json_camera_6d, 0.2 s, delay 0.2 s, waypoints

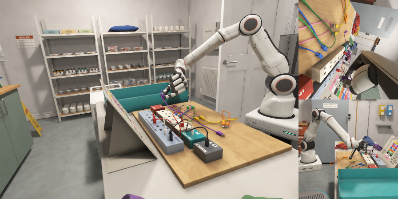R 87 -23 877, -78 56 -28, 49 25 -84, 0, tips 23 52 176, 23 81 178, 9 64 89, -14 61 80, -31 59 72. Base. Camera 388, -6 -96 -29
{"arm": {"position": [0.087, -0.023, 0.877], "rotation": [0.400, 0.788, 0.468, 0.487, 0.250, -0.837], "gripper": 0.000, "thumb": [0.023, 0.052, 0.176], "index": [0.023, 0.081, 0.178], "middle": [0.009, 0.064, 0.089], "ring": [-0.014, 0.061, 0.080], "little": [-0.031, 0.059, 0.072]}, "base": [0.000, 0.000, 0.000]}

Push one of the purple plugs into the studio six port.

{"arm": {"position": [0.081, 0.009, 0.900], "rotation": [0.471, 0.794, 0.383, 0.403, 0.193, -0.895], "gripper": 0.001, "thumb": [0.027, 0.070, 0.170], "index": [0.025, 0.066, 0.172], "middle": [0.009, 0.064, 0.088], "ring": [-0.014, 0.060, 0.080], "little": [-0.030, 0.059, 0.072]}, "base": [0.000, 0.000, 0.000]}
